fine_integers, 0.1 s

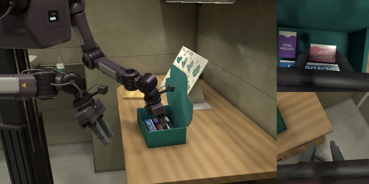R 372 -204 138, 51 -1 -86, 0 -100 1, 36. L 518 81 47, 30 13 -94, 40 -92 0, 65. Base. Camera 641 -886 556, -22 91 -34, 98 22 -3
37204,-20418,13808,30157,11,8312,3614,51762,8088,4677,-29661,-6099,-5023,6461,0,0,0

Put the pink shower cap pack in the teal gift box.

37235,-20445,13790,30155,10,8318,3614,51669,8000,2902,-29726,-6137,-5007,6070,-2,7,1
